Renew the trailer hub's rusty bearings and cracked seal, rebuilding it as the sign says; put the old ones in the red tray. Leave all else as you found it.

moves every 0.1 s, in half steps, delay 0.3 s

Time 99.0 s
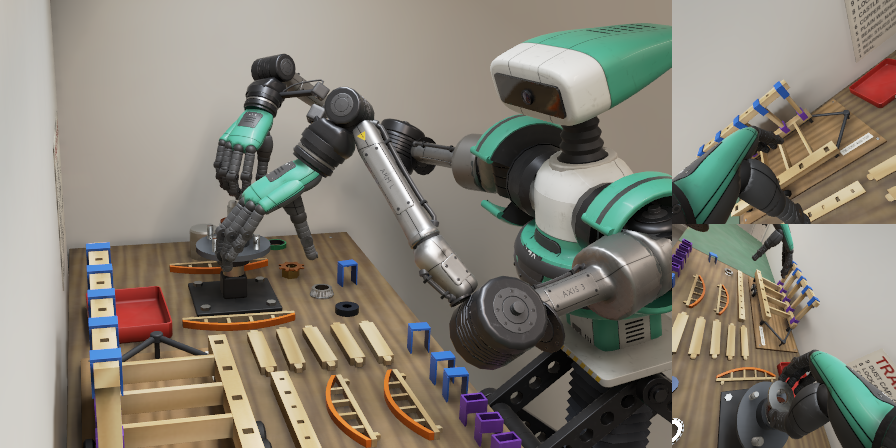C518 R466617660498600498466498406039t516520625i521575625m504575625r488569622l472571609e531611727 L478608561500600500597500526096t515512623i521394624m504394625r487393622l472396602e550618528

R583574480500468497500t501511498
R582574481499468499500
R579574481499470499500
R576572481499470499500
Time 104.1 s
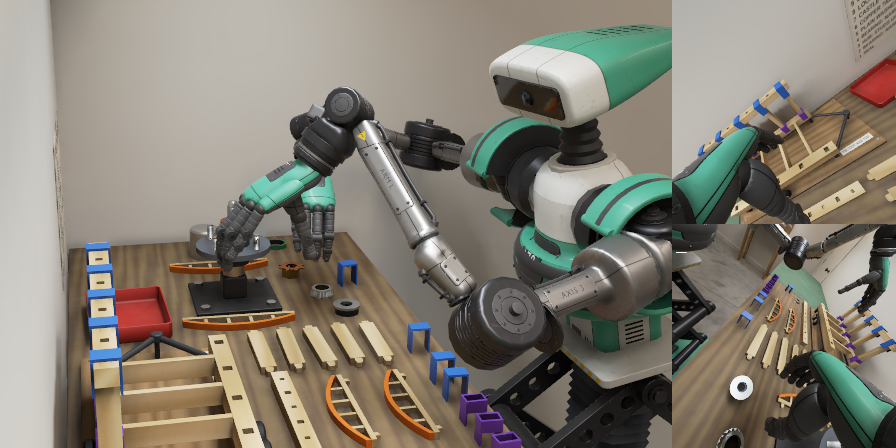C518 R493638654500600498507498400057t515510625i521583625m503583625r488584622l472586610e545612738 L478608561500600500597500526096t515512623i521394624m504394625r487393622l472396602e550618528

R418434519501522501500
R409454521501522501500
R402474522501522501500
R409492521503522500500e464484460
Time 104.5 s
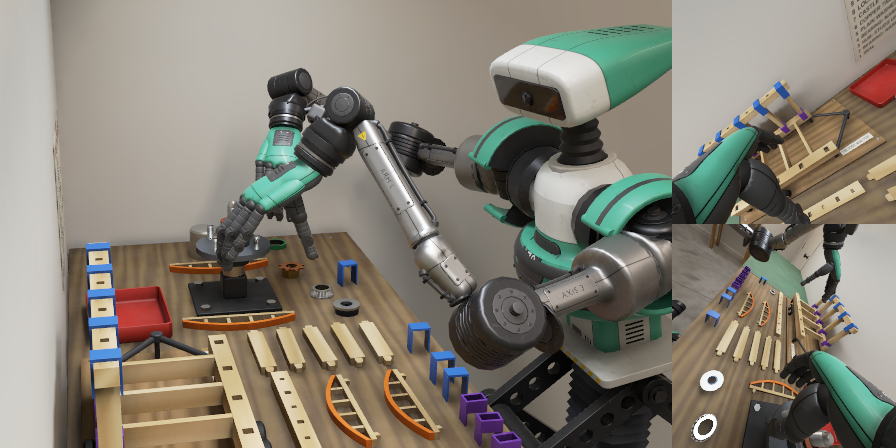C518 R480623657500600499493499400057t515510625i521583625m503583625r488584622l472586610e535613731 L478608561500600499597500526096t515512623i521394624m504394625r487393622l472396602e550618528

R425500517501522501500
R451502511501518501500
hold
hold
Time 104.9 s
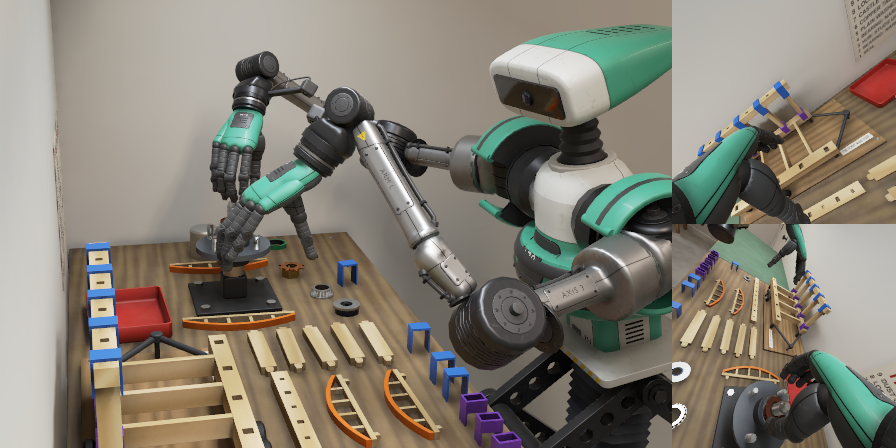C518 R459617662501600500476500403057t515510625i521583625m503583625r488584622l472586610e526611722 L478608561500600500597500526096t515512623i521394624m504394625r487393622l472396602e550618528

R500500500500502503500
hold
hold
hold
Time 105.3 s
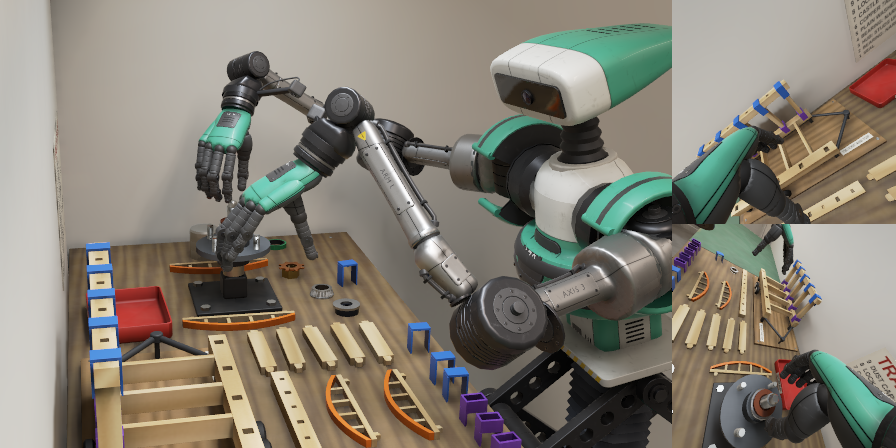C518 R455618663500600501470501405057t515510625i521583625m503583625r488584622l472586610e524609720 L478608561500600500597500526096t515512623i521394624m504394625r487393622l472396602e550618528

R500518500t500501500m501499500r500499500l500499500
R500536500497498500500
R501550501
R500550503
R500546503499500501500
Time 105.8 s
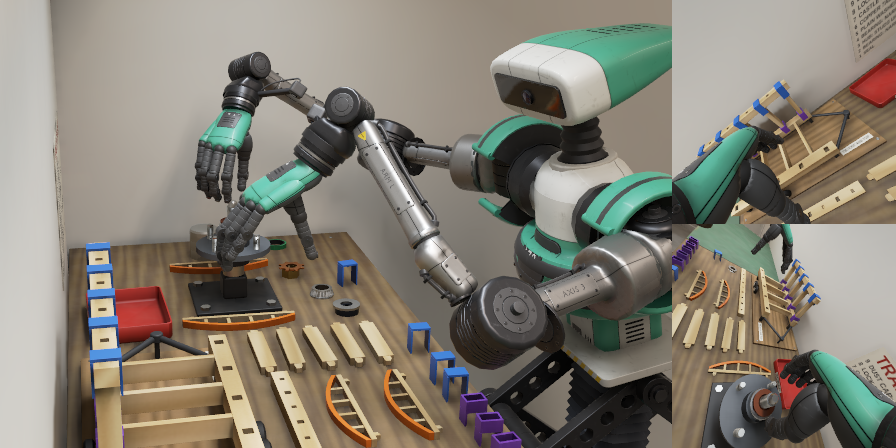C518 R455618663499600500469500405057t515511625i521583625m504583625r488584622l472586610e524610720 L478608561500600500597500526096t515512623i521394624m504394625r487393622l472396602e550618528

R500540500497500500500
R500524500
hold
hold
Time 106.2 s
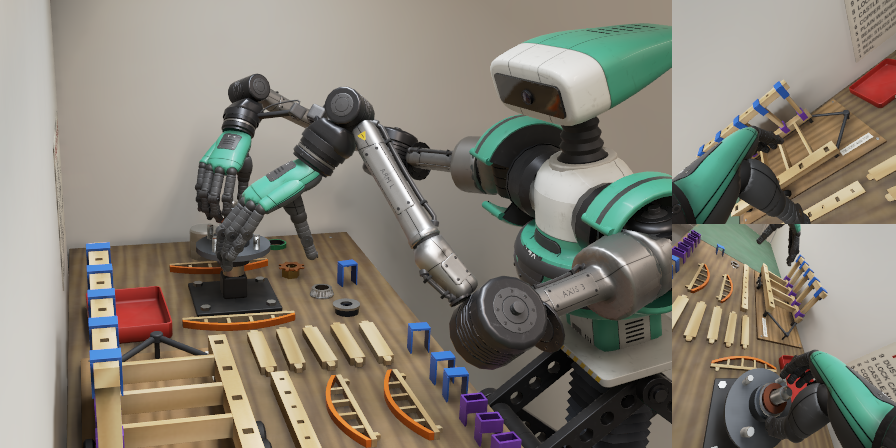C518 R455629663499600499470499405056t515511625i521583625m504582625r488583622l472585610e527614723 L478608561500600500597500526096t515512623i521394624m504394625r487393622l472396602e550618528

hold
Rt500504500i500495500m500495500r500495500l500497500
hold
Rt500504500i500495500m500495500r500495500l500497499
Rt500504500i500495500m500495500r500495500l500497499
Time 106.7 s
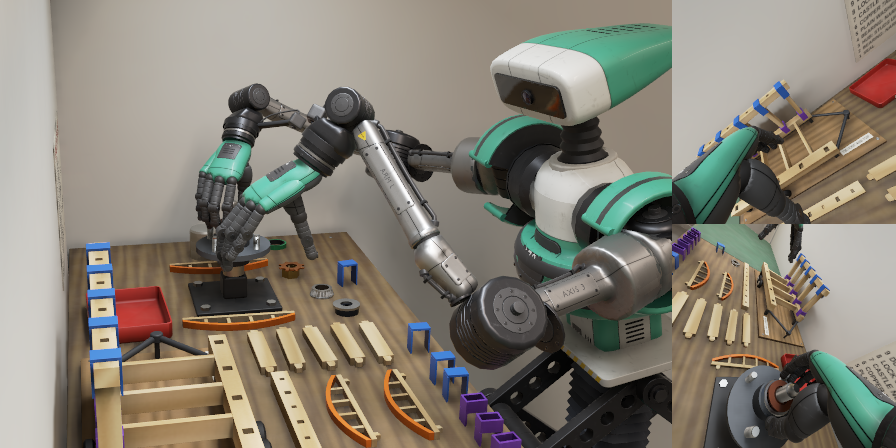C518 R455632663500600498470498405056t515511625i521583625m504582625r488583622l472585610e528615724 L478608561500600500597500526096t515512623i521394624m504394625r487393622l472396602e550618528

Rt500504500i500495500m500495500r500495500l500496500
Rt500504500i499500500m500495500r500495500l500494500
Rt500507499i499496500m500498500r500495500l500493500
Ri500496499m500499499
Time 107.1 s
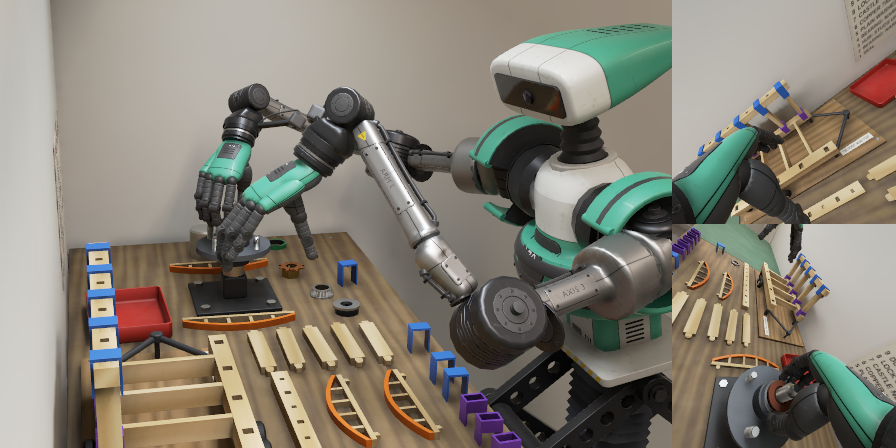C518 R455632663500600498470498405046t515516625i521577625m504576625r488577622l472581609e528615724 L478608561500600500597500526096t515512623i521394624m504394625r487393622l472396602e550618528

Rt500508498i500494499m500498499r500496500l500495500
R500500500t500507499m500497499
R500498500m500497500
hold
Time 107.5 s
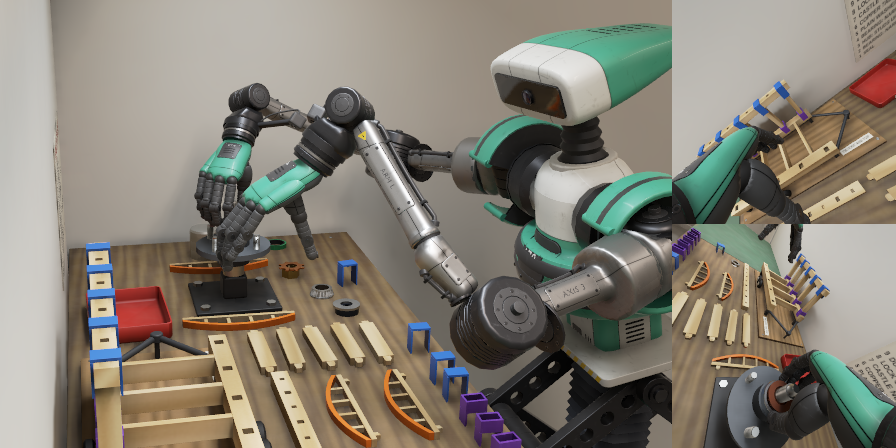C518 R455631663500600498470498405041t516518624i521575625m504574625r488571622l472573609e528615724 L478608561500600500597500526096t515512623i521394624m504394625r487393622l472396602e550618528

R500498500
hold
R500498500
Rt500508499i500494499m500496499r500499500l500499500
R500496500
Rt500510498i500493499m500495499
Rt500511498
Rt500513498i499492499m500495499
hold
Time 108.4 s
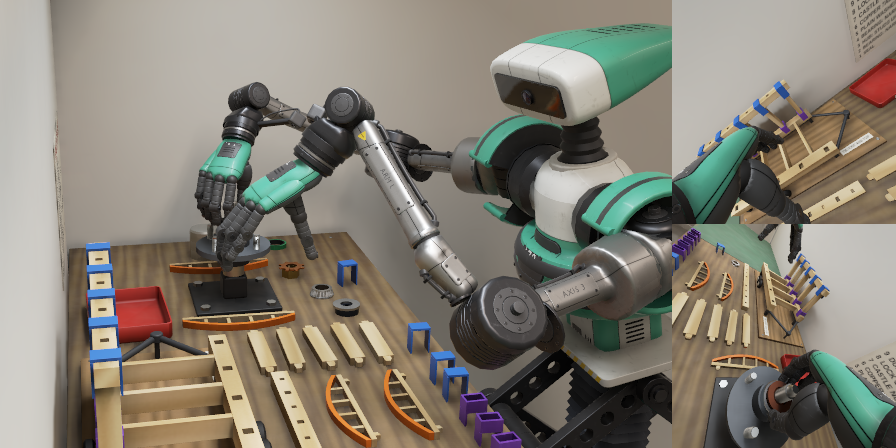C518 R455631663500600498470498405039t516520624i521573625m504573625r488567622l472570609e528615724 L478608561500600500597500526096t515512623i521394624m504394625r487393622l472396602e550618528

Rt500515497i499491498m500493498r500499500l500499500
Rt500517497i500490498m500492498
hold
Rt500519496i500489498r500499500l500499500
Rt500520495i499488497m500491497
hold
Rt500522494i499487497
R500496500
Rt500524494i499486497m501490497
Rt501525493i499485497
Rt501526493m501489497
Rt501527492i500484496
hold
Rt501529491i499482496m500488496
hold
Rt501531490i499481495
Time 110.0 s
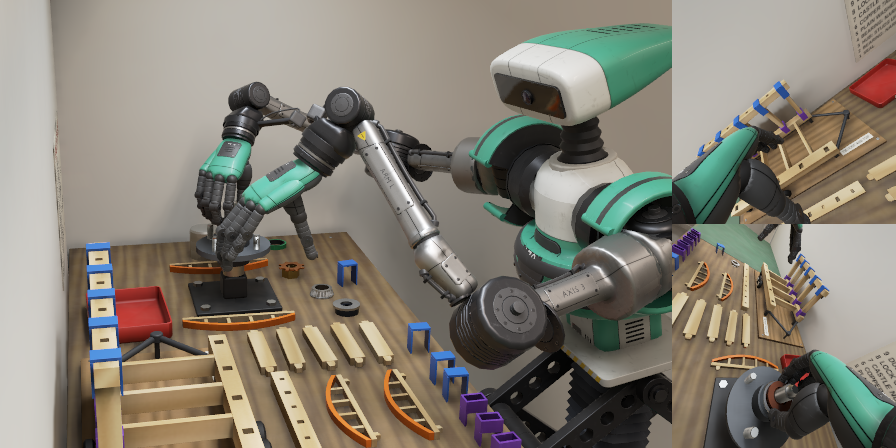C518 R455631663500600498470498405037t516521624i521573626m504573626r488566622l472568609e528615724 L478608561500600500597500526096t515512623i521394624m504394625r487393622l472396602e550618528

hold
Rt502533489i499480494m501487495
R500496500
R500494500t502535488i498479494m501486495
R500492500
R500490500t503537487i499478494m501486495
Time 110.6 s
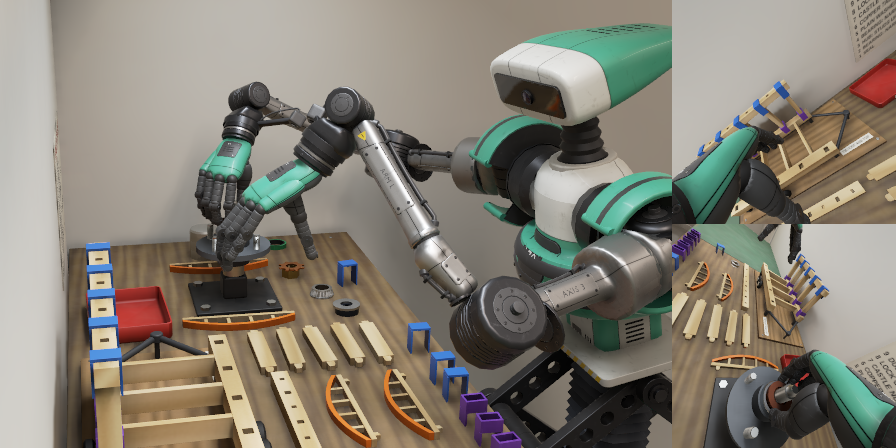C518 R455631663500600498470498405036t515521624i522573626m503573626r488566622l472568609e528615724 L478608561500600500597500526096t515512623i521394624m504394625r487393622l472396602e550618528

R501488501t503538486
R501486501t503539485i499477493m501485495
R500482500
R501480499t503540484i499475492m500484494
R501478499t503541483
R501476499t503542482i498474492
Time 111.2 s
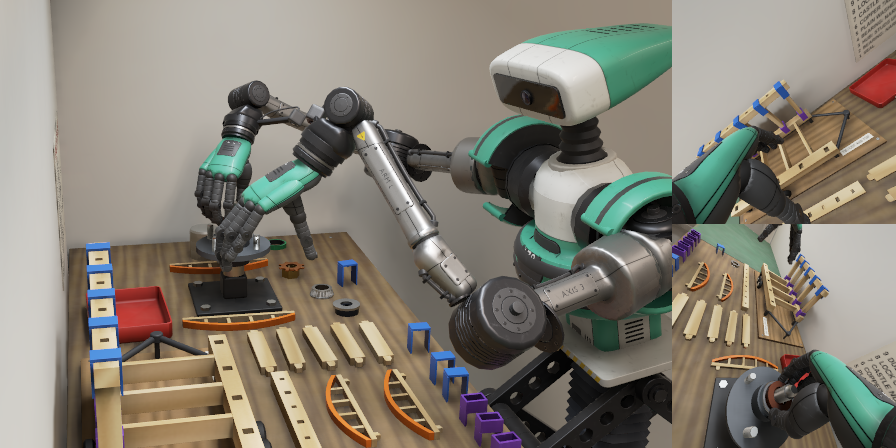C518 R455630663500600498470498405036t515522624i522573626m504573626r488566622l472568609e528615723 L478608561500600500597500526096t515512623i521394624m504394625r487393622l472396602e550618528

R501478499
R503484500t505543481i498473491m501483493
R501486501
R501486501
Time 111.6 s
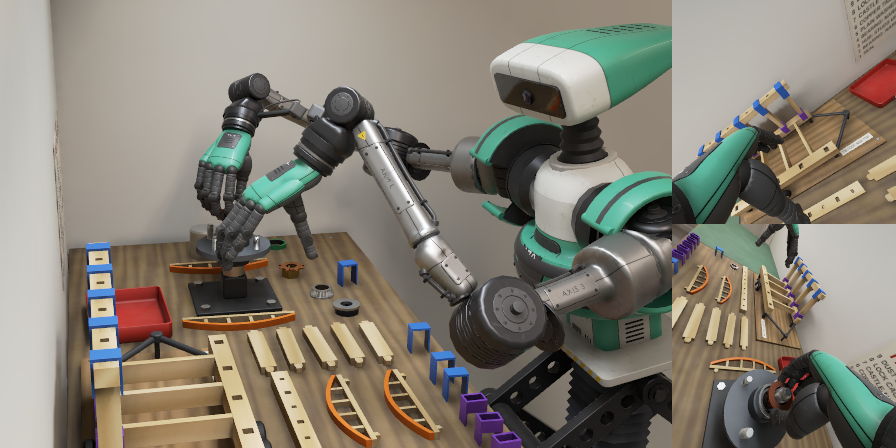C518 R455626663499600498470498405035t514522624i521573626m503573626r488566622l472568609e527614723 L478608561500600500597500526096t515512623i521394624m504394625r487393622l472396602e550618528

R500488500
hold
hold
hold
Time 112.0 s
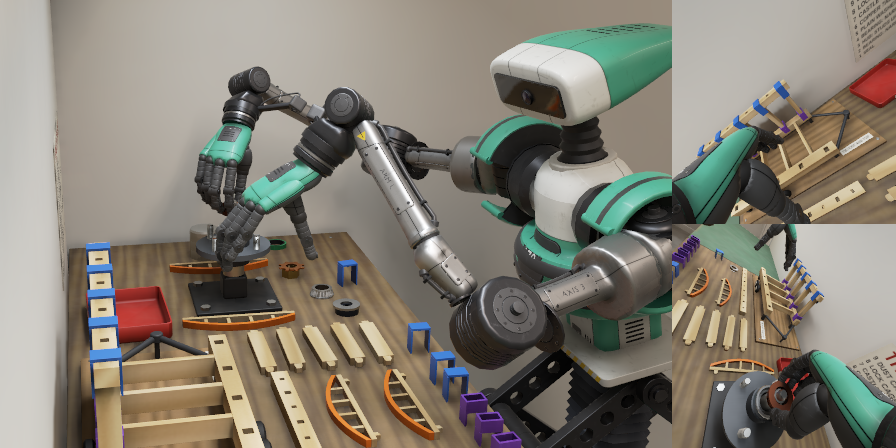C518 R455624663500600498470498405035t514523624i522573626m503573625r488566622l472568609e526613722 L478608561500600500597500526096t515512623i521394624m504394625r487393622l472396602e550618528

Rt505537486i498477493m502486495
R501494501t504530490i499480495m502487496
R501474501t504526492i499483495m501488496
R500454497t503523493i499484496
R488450483500504500500t502521495i499486497m500489497
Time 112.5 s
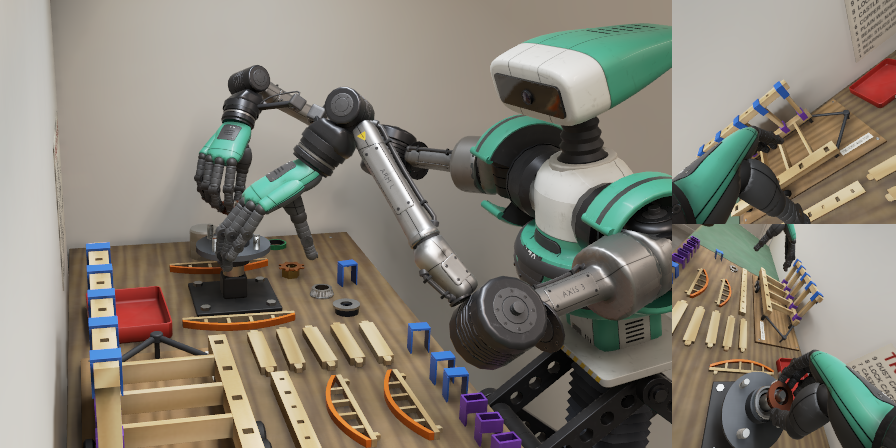C518 R455623663500600498470498405035t514523624i521573626m503573625r488566622l472568609e526613722 L478608561500600500597500526096t515512623i521394624m504394625r487393622l472396602e550618528

R474460470500510500500t501520495i499486497m501490497e474474467
R456478453500520500500t501519495i499487497m501491497
R445494442500530500500t501519496
R443514435500536500500i499489498m501492498
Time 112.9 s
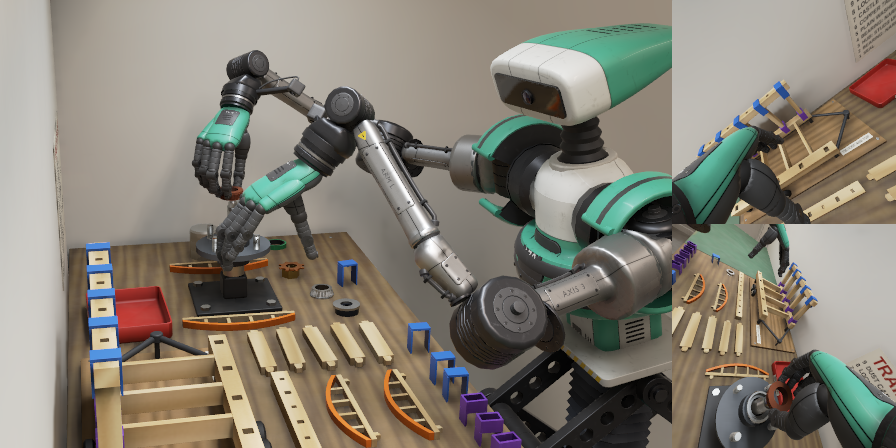C518 R453616661500600498468498405036t515521624i521573626m504572625r488566622l472568609e523610719 L478608561500600499597500526096t515512623i521394624m504394625r487393622l472396602e550618528

R443526438500538500500t501519496
R448540442500538500500t501519496
R451552447500536500500t501518496
R453560450501536501500
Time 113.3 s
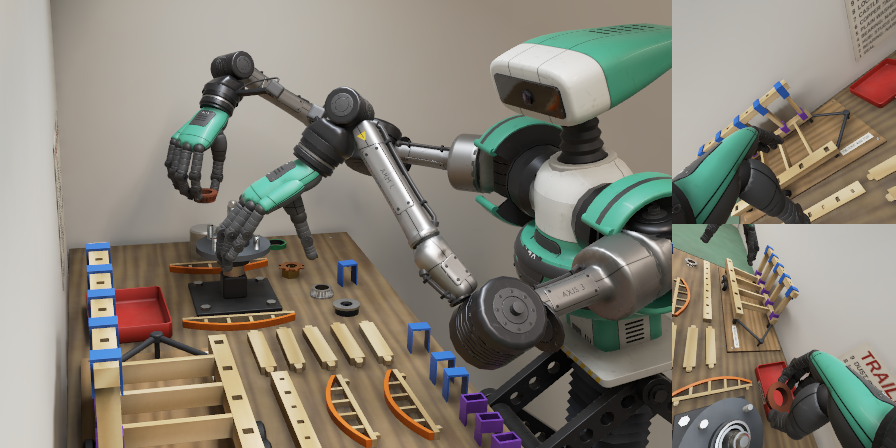C518 R443616650500600498450499414037t515520624i521572626m504572625r488566622l472568609e518607710 L478608561500600500597500526096t515512623i521394624m504394625r487393622l472396602e550618528

R455564452501536501500m500493498
R458564452500538500500
R458566452500538500500
R456564453500538500500
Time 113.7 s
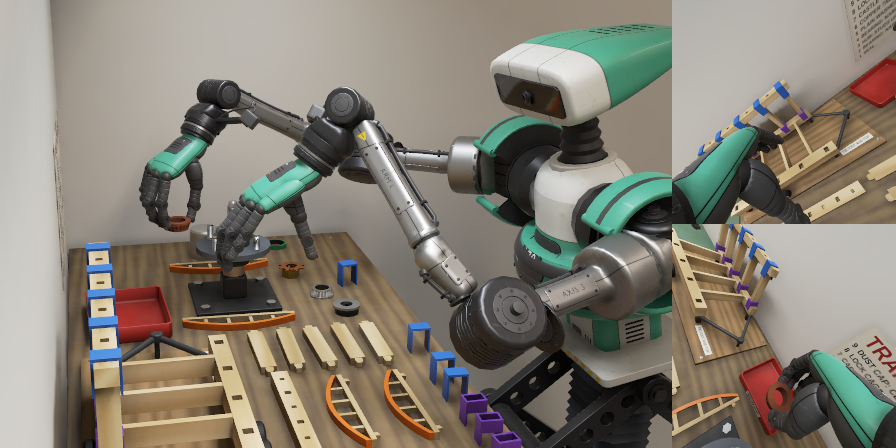C518 R433626639500600499430499429037t515520624i521572626m504572625r488566622l472568609e514609702 L478608561500600499597500526096t515512623i521394624m504394625r487393622l472396602e550618528

R456564453501536501500
R458564454500536500500e490506441
R459564453500536500500
R464554460500538500500
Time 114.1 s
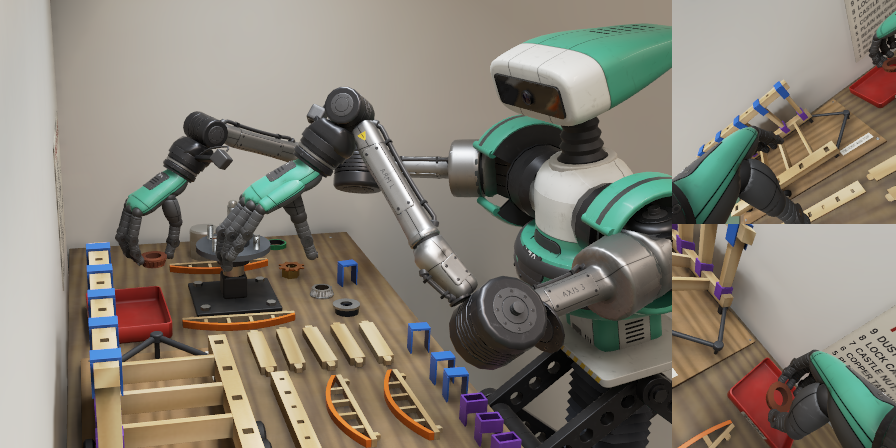C518 R425639630500600500414500449037t515520624i521572626m504572625r488566622l472568609e511612693 L478608561500600499597500526096t515512623i521394624m504394625r487393622l472396602e550618528

R472544468501534501500
R483526483500524503500
hold
hold
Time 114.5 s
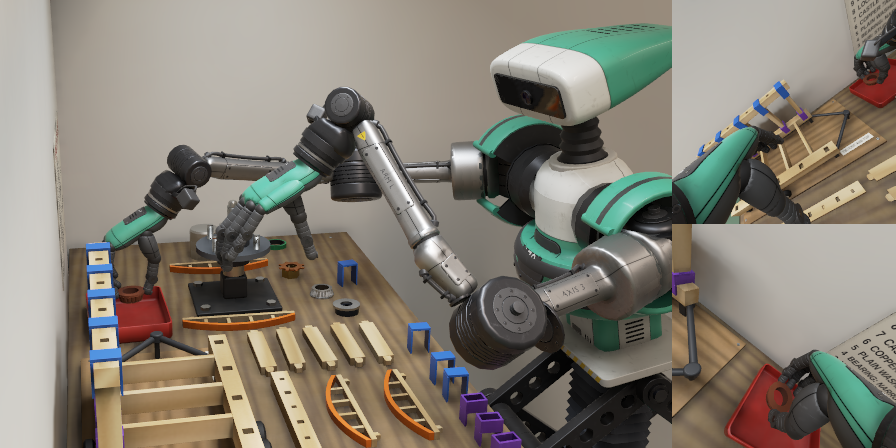C518 R417650621501600500404501471037t515520624i521572626m504572625r488566622l472568609e509613679 L478608561500600499597500526096t515512623i521394624m504394625r487393622l472396602e550618528

hold
hold
hold
R504520501
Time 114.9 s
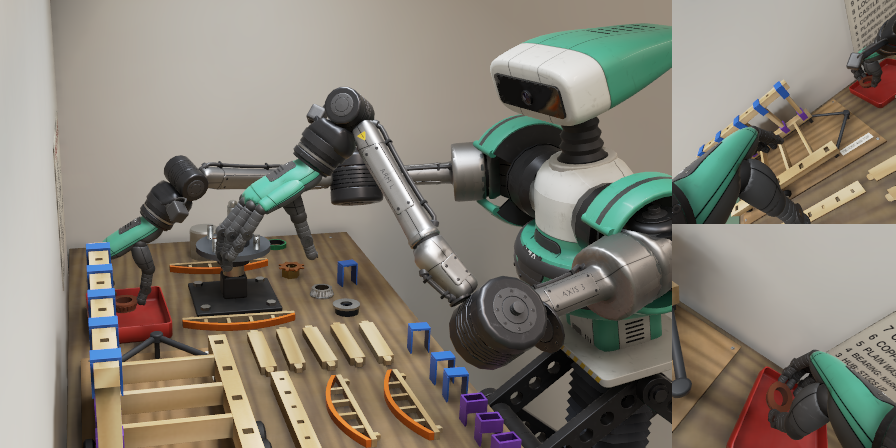C518 R415653620500600500402500478037t515520624i521572626m504572625r488566622l472568609e509613675 L478608561500600500597500526096t515512623i521394624m504394625r487393622l472396602e550618528

R509542503t500517497
R509556505
R509550505
R506532503
hold
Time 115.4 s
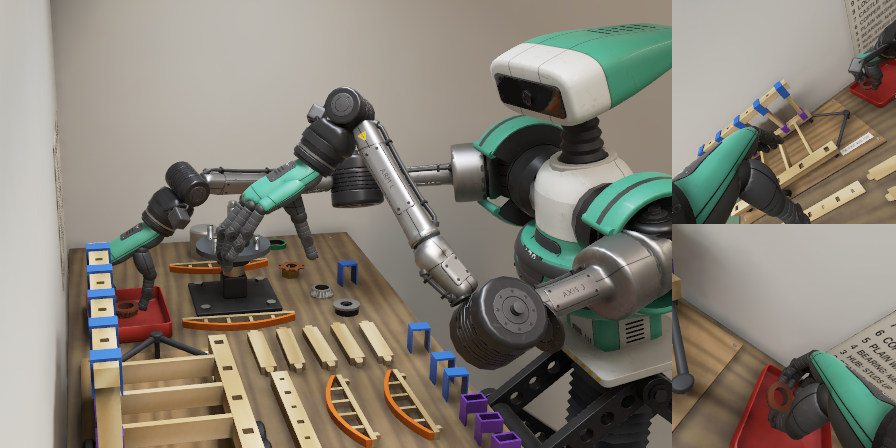C518 R416657620500600500402500478037t515520624i521572626m504572625r488566622l472568609e509615676 L478608561500600500597500526096t515512623i521394624m504394625r487393622l472396602e550618528

hold
hold
R501498501 L524496495507508501500e516504477
L551490490514514502500e536506454
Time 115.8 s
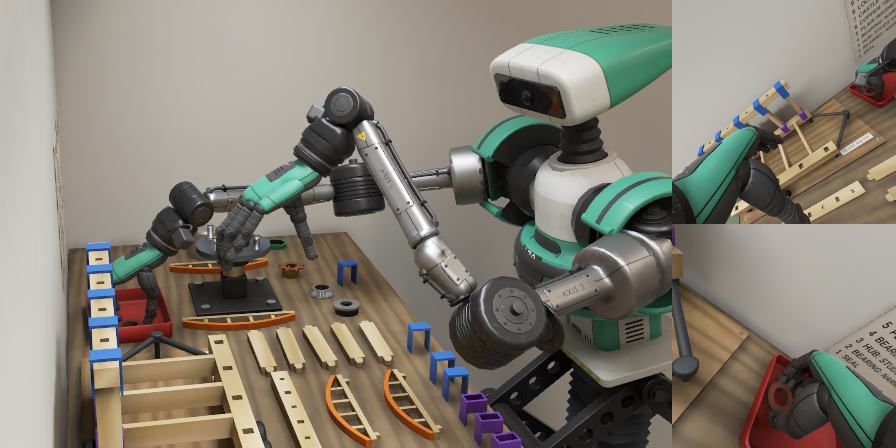C518 R417664621500600500402500478037t515520625i521572626m504572625r488566622l472568609e510619678 L478608561500600500597500526096t515512623i521394624m504394625r487393622l472396602e550618528

L576486484520518502500e558500431
L590482484520518502500e573488420
L597484485520520502500e588482416
L594484485520520502500e596480423
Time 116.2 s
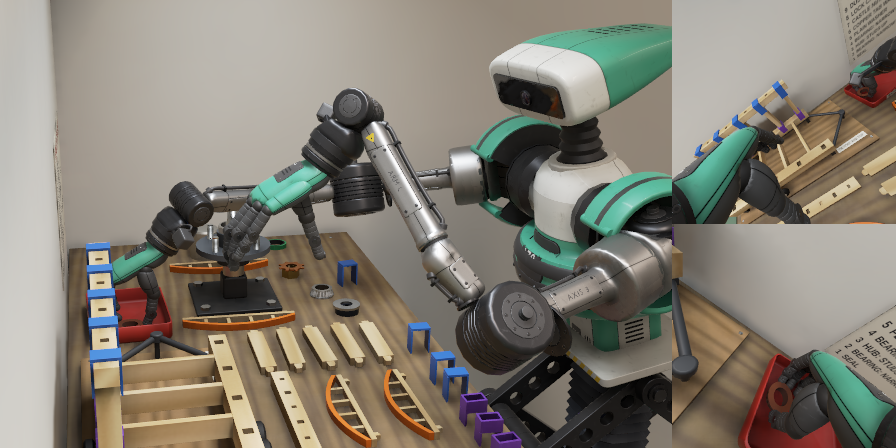C518 R417664621500600500402500478037t514520625i521572626m504572625r488566622l472568609e510619678 L482608561499600504598500521096t515512623i521394624m504394625r487393622l472396602e553618524

L579488487520520500500e582490443
L559490490520518500500
Rt502518496 L532494495
L511496497506504500500
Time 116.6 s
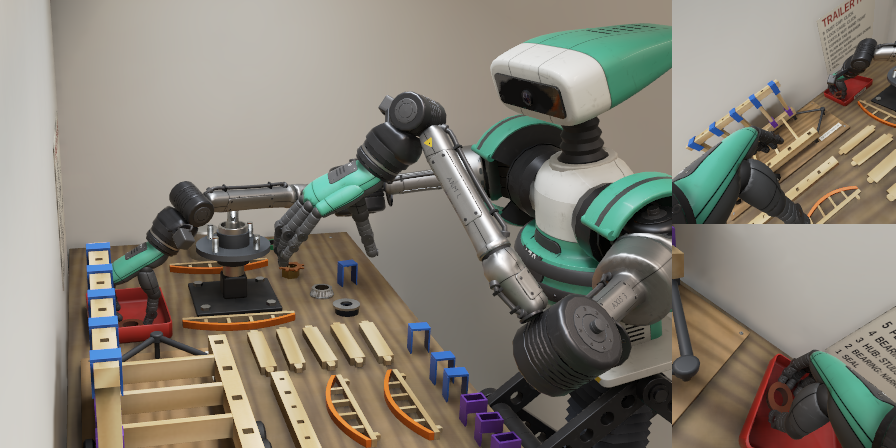C518 R417664621500600500402500478037t514520625i521572626m504572625r488566622l472568609e510619678 L500605558498599517600501508096t515512623i521394624m504394625r487393622l472396602e569616508

hold
hold
L501500501
Rt501509499i500495499m500496499
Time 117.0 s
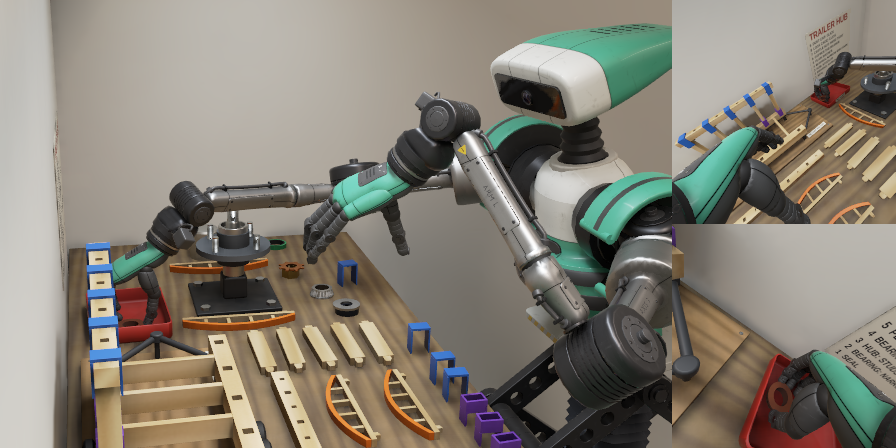C518 R417663621500600500402500478037t515520625i521572626m504572625r488566622l472568609e510619678 L508604557500597526600500500096t515512623i521394624m504394625r487393622l472396602e578616503

Rt499500500i500499500m500499500
Rt500499500i500501500m500501500r500501500l500501500
Rt500499500i500502500m500502500r500502500l500502500
Rt500499500i500503500m500503500r500503500l500503500
Rt500498500i500503500m500503500r500504500l500504500
Rt500493500i500508500m500508500r500513500l500513500
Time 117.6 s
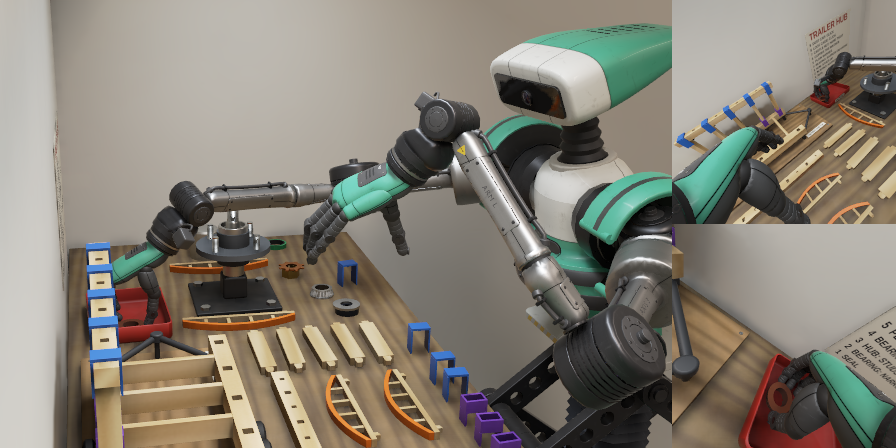C518 R417663621500600500402500478040t515518625i521573626m504572626r488566622l472568609e510619678 L508604557500597526600500500096t515512623i521394624m504394625r487393622l472396602e578616503

R500500500t500494500i500506500m500506500r500513500
Rt500497500l501510500
hold
hold
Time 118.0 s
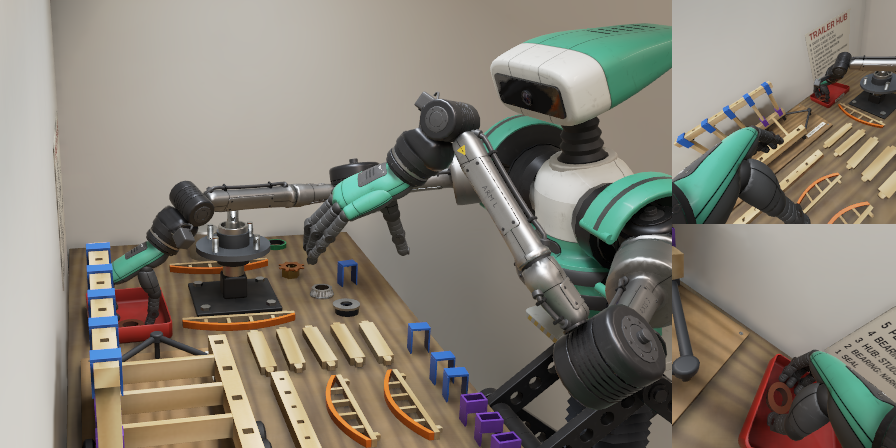C518 R417663621500600500402500478047t515515625i521577626m504577626r488572622l472574609e510619678 L508604557500597526600500500096t515512623i521394624m504394625r487393622l472396602e578616503

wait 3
R500484500
R501460501
R506438500
R513430498
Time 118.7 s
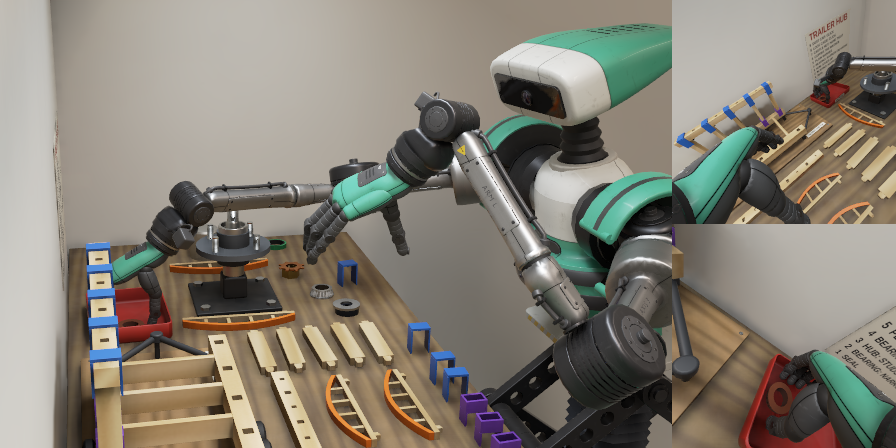C518 R417663621500600500402500478054t515512625i521581626m504581626r488582622l473584609e510619678 L508604557500597526600500500096t515512623i521394624m504394625r487393622l472396602e578616503

R530430495499498499500e498472526
R556434493497494497500
R580438491493490496500
R596438489490488496500
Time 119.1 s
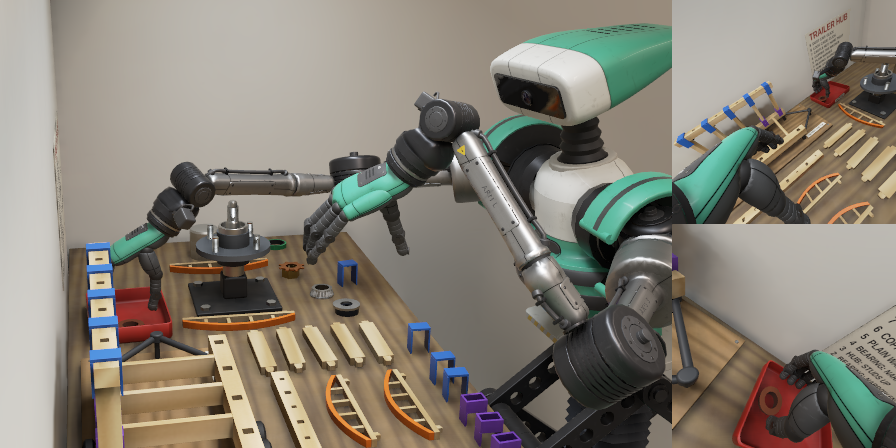C518 R418654621500600500402500478054t515512625i521581626m504581626r488582622l473584609e509615679 L508604557500597526600500500096t515512623i521394624m504394625r487393622l472396602e578616503

R602438489490488496500
R603440488493488496500
R603440485493488493500
R603440485491488495500e511486535
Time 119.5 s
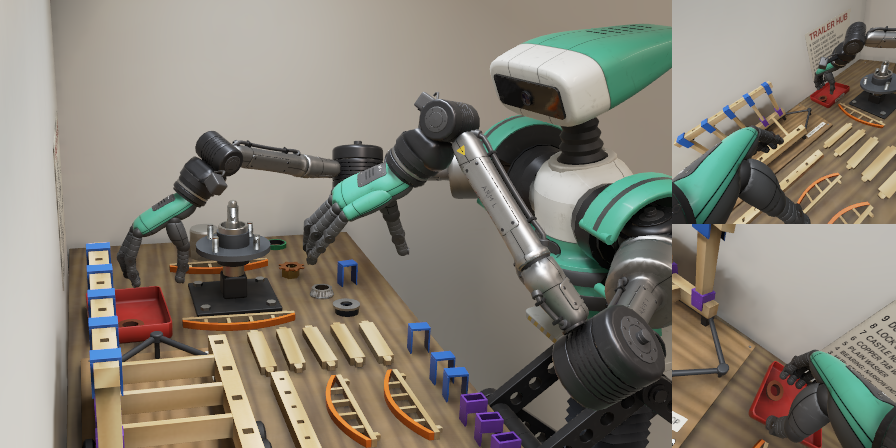C518 R432641619501600495404500473054t515512625i521581626m504581626r488582622l473584609e510613690 L508604557500597526600500500096t515512623i521394624m504394625r487393622l472396602e577617503

R604438486491488495500e511482532
R603438488491488495500
R603438488491488495500
R603438485491488495500
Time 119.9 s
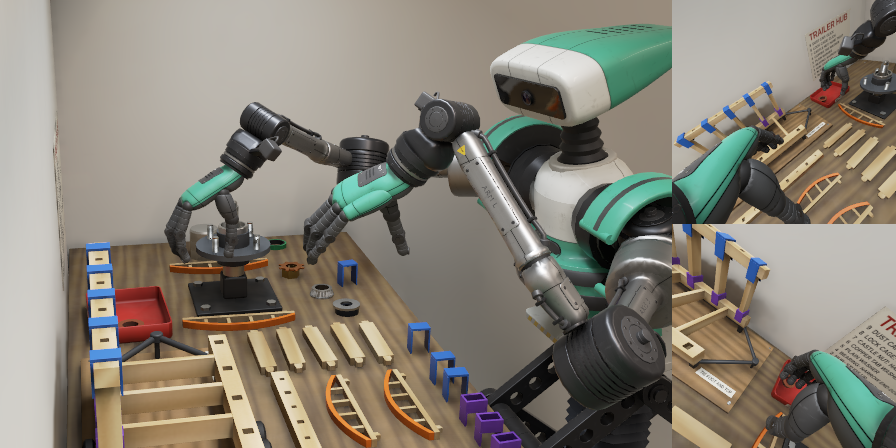C518 R452629616504599490406500466054t515512625i521581626m504581626r488582622l473584609e513612699 L508604557500597526600500500096t515512623i521394624m504394625r487393622l472396602e577617503

R603438485491488495500
R602440486491488495500
R592446488491488495500
R575454491491488495500
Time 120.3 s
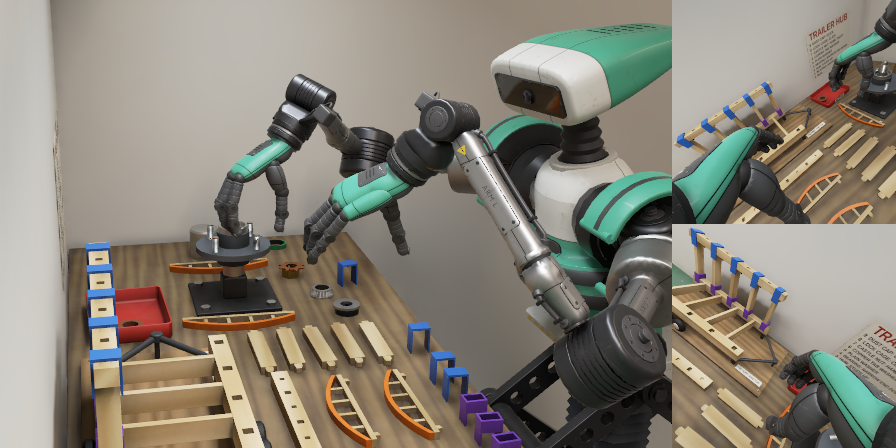C518 R473616613507599484409500459054t515512625i521581626m504581626r488582622l473584609e515609704 L508604557500597526600500500096t515512623i521394624m504394625r487393622l472396602e578616503

R549470495493492496500e502488504
R523486497
R506496500499498499500
hold
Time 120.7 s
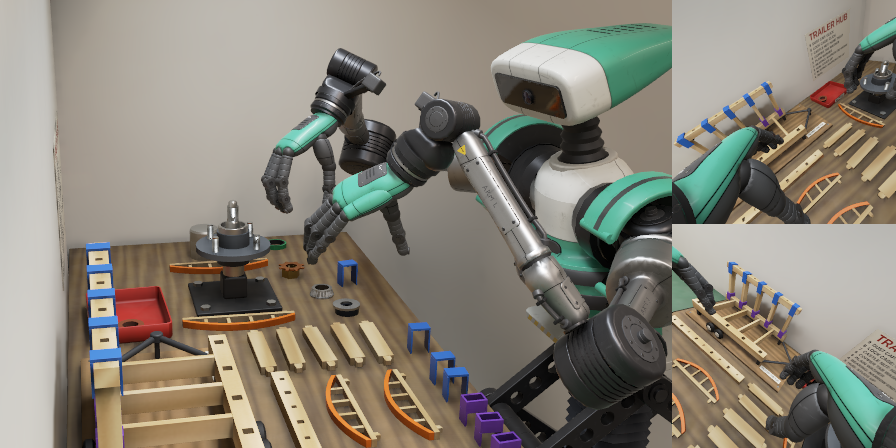C518 R489606611511597480412500453054t515512625i521581626m504581626r488582622l473584609e515606704 L508604557500597526600500500096t515512623i521394624m504394625r487393622l472396602e578616503

hold
B500500499
B497498490
B491496474
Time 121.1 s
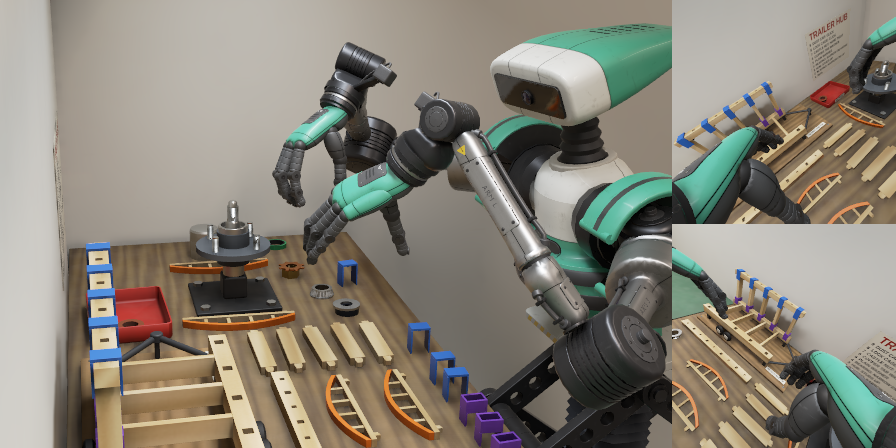C518 R494604611513597478413500450054t515512625i521581626m504581626r488582622l473584609e515605705 L508604557500597526600500500096t515512623i521394624m504394625r487393622l472396602e578617503

B484493456
R504496507 B478490442
B475488433
B474489431
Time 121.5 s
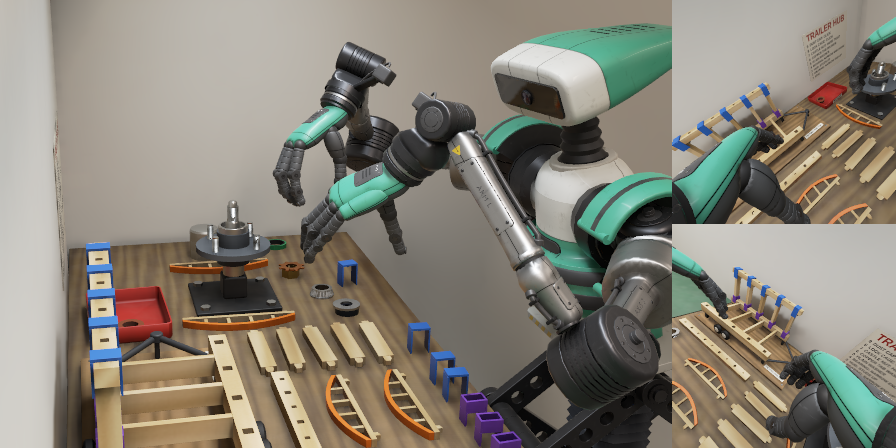C518 R494604614512597478412500452054t515512625i521581626m504581626r488582622l473584609e518605708 L506604560501597526600500497096t515512623i521394624m504394625r487393622l472396602e575617505

B477490436
B481492447
B487494463
B494497481
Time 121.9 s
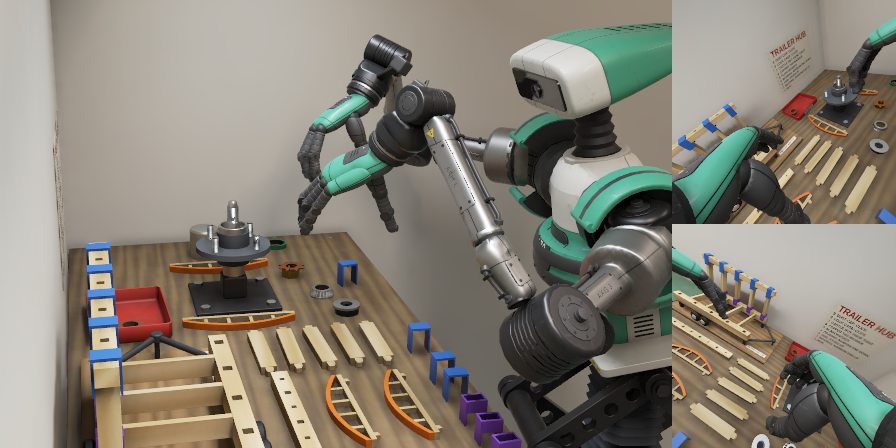C518 R502604642508597476405500468054t515512625i521581626m504581626r488582622l473584609e542605729 L506604587505597525598500480096t515512623i521394624m504394625r487393622l472396602e563616520

hold
R496502496
hold
hold
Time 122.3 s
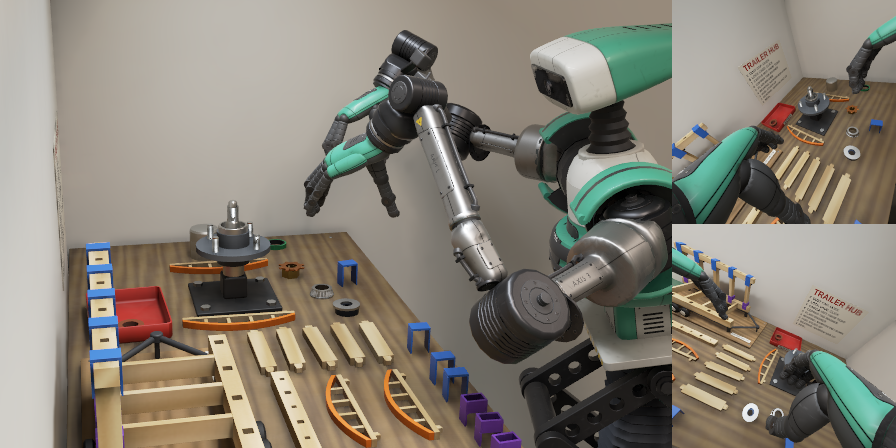C518 R510603658505597475402500479054t515512625i521581626m504581626r488582622l473584609e559605740 L507603603508597524595500469096t515512623i521394624m504394625r487393622l472396602e556616530

hold
hold
hold
hold
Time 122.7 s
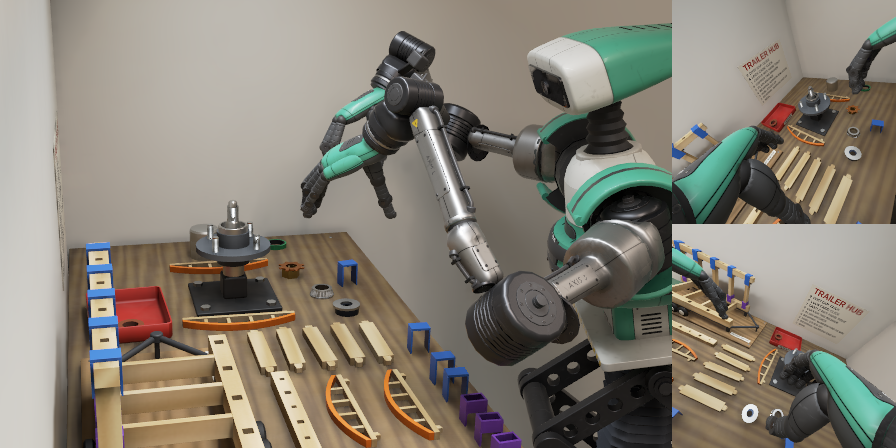C518 R509604658505597475402500479054t515512625i521581626m504581626r488582622l473584609e559605740 L506604603508597525595500469096t515512623i521394624m504394625r487393622l472396602e556617530

R473506502504494501500t500496500i500504500m500504500r500504500l500503500
R446512504509488503500t500491500i500509500m500509500r500509500l500505500
R417520506513486504500
R400524507511486505500l500503499
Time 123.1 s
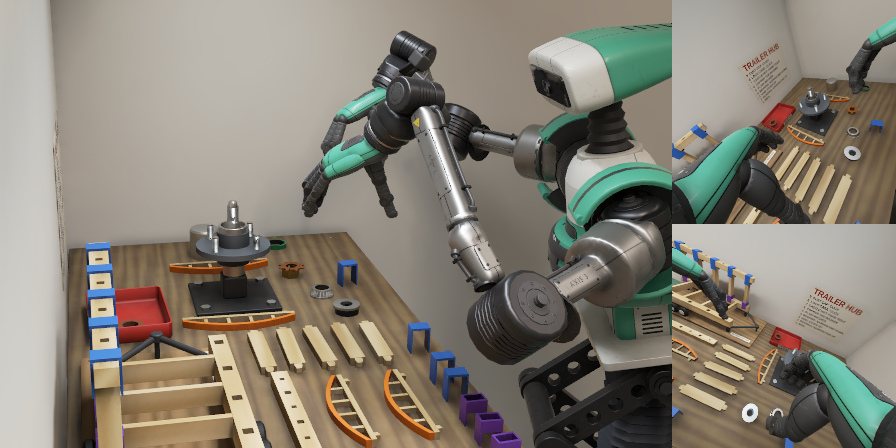C518 R509604658505597475402500479054t515512625i521581626m504581626r488582622l473584609e559605740 L506604603508597525595500469096t515512623i521394624m504394625r487393622l472396602e556617530

R391526507511486505500l500503499
R393526508511486505500
R393524508511486505500
R393526508510486507500e472488451
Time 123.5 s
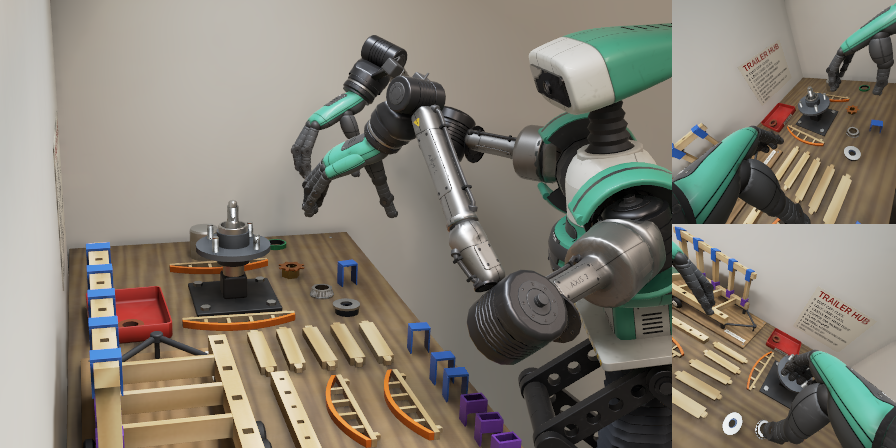C518 R495607659505598482404500471071t515504625i521590626m504590626r488590622l473589609e555606736 L507604603508597525595500469096t515512623i521394624m504394625r487393622l472396602e556616530

R393526508510486507500
R398524508512486508500
R415520505513486507500
R436514503510488507500
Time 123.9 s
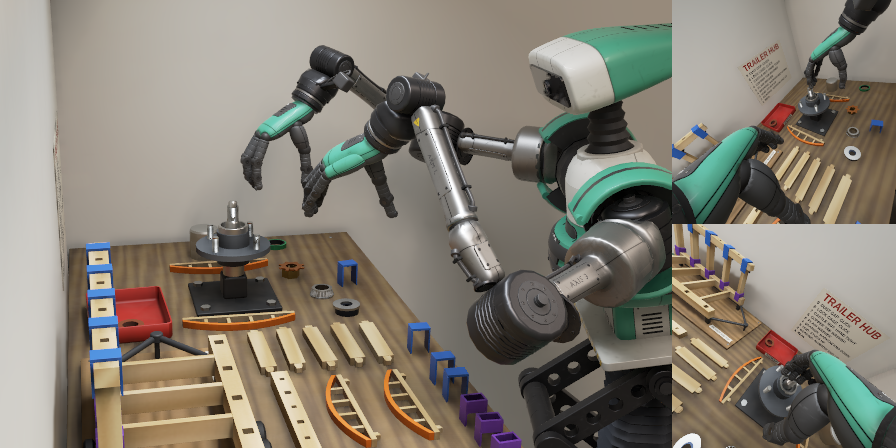C518 R474613661504599491408500461072t515503625i521590626m504590626r488590622l472592608e549605726 L507604603508597524595500469096t515512623i521394624m504394625r487393622l472396602e556616530

R465506502506492506500
hold
hold
hold
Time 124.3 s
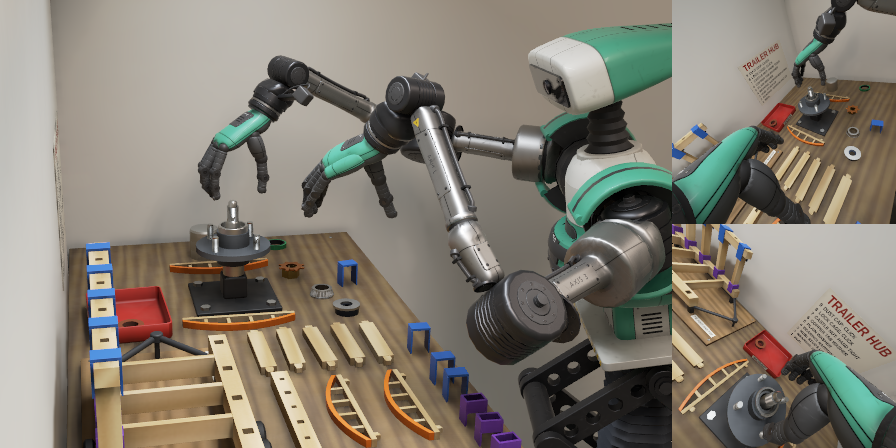C518 R456618662502600499412501452072t515503625i521590626m504590626r488590622l472592608e544602714 L506604603508597524595500469096t515512623i521394624m504394625r487393622l472396602e556616530

hold
hold
R501520499
R503540500
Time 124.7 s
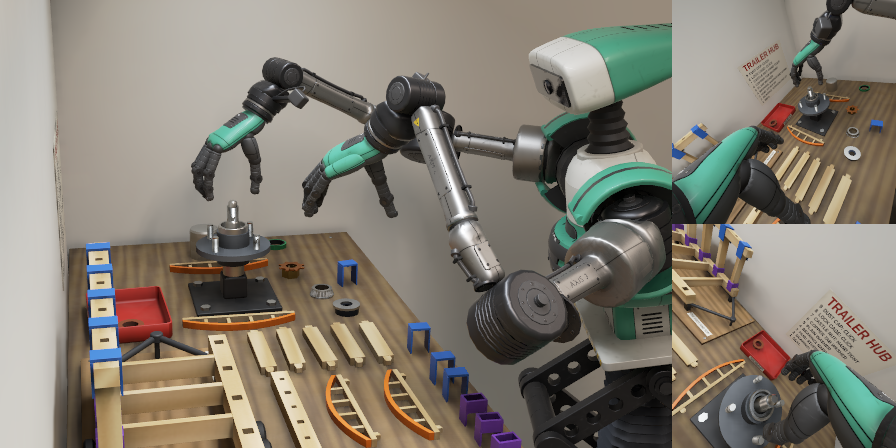C518 R455618662500600500413500451072t515503625i521590626m504590626r488590622l472592608e543601712 L507604603508597525595500469096t515512623i521394624m504394625r487393622l472396602e556616530

R504556501503498500500
R503554500
R501556499
R500556500
R501552501e506522514
